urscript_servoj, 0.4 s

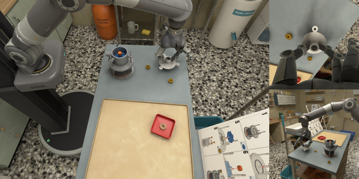R joints 16 43 21 72 -38 79 -23, 722 -41 923, 0 0 -100, 99 12 0, 25, tips 0 -25 175, 30 113 167, 0 24 178, -30 113 166. Torso joints 675. Camera 476 -603 1563, 6 53 -85, 99 -14 -2
servoj([0.2828, 0.7569, 0.3716, 1.2609, -0.6694, 1.3845, -0.4074])
rq_move(212)
set_thumb([0.000, -0.025, 0.175])
set_index([0.030, 0.113, 0.167])
set_middle([0.000, 0.024, 0.178])
set_ring([-0.030, 0.113, 0.166])
set_torso([0.675])

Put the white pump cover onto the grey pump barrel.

servoj([0.3280, 0.5813, 0.4109, 1.3142, -0.6832, 1.5389, -0.4820])
rq_move(237)
set_thumb([0.000, -0.005, 0.168])
set_index([0.030, 0.101, 0.174])
set_middle([0.000, -0.007, 0.164])
set_ring([-0.030, 0.099, 0.174])
